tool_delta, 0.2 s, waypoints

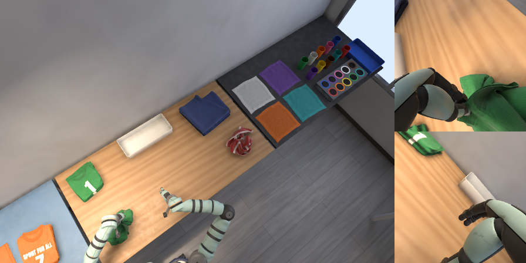R -96 1701 294, 0 100 0, -60 0 80, 75, tips 13 -5 104, 18 83 105, 3 83 105. L -368 1732 154, -33 91 -24, -53 -39 -75, 0, tips 11 -34 105, 18 -39 105, 2 -42 106. Base. Camera 2662, 5 92 39, 100 -5 0

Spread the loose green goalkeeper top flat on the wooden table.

R500499500500500500501i500501501m500500500 L497511476509502485500t507463478i496523486m503514492 B500500500
